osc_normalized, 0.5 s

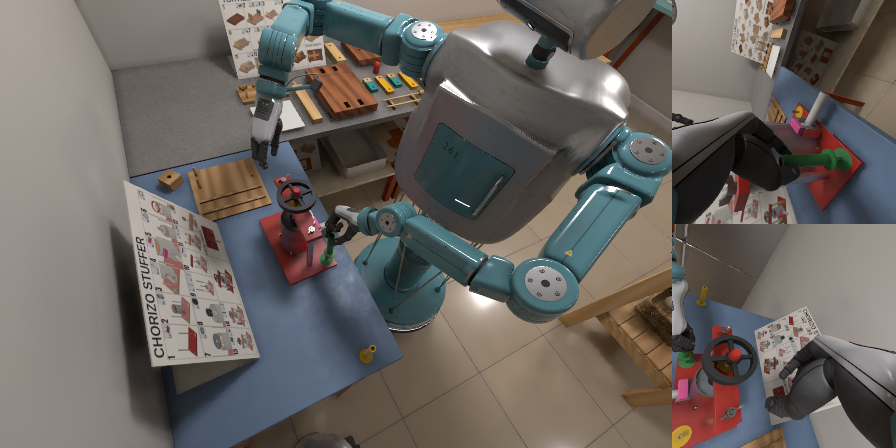R 448 -327 302, -1 0 -100, 91 42 -1, 19, tips 15 23 125, 15 70 125, 6 44 74. L 410 -139 131, 48 -14 -86, 30 96 1, 4, tips 16 -33 124, 17 -59 125, 7 -45 63. Base. Camera 754 120 840, -45 -33 -83, -70 71 10

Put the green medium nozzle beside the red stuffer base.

[0.000, 0.000, 0.000, 0.000, 0.000, 0.000, 0.62, 0.000, 0.000, 0.000, 0.000, 0.000, 0.000, 0.000, 0.000, 0.000, 0.023, -0.021, -0.028, 0.000, 0.000, 0.000, 1.00, 0.000, 0.000, 0.000, 0.000, 0.000, 0.000, 0.000, 0.000, 0.000, 0.000, 0.000, 0.000]
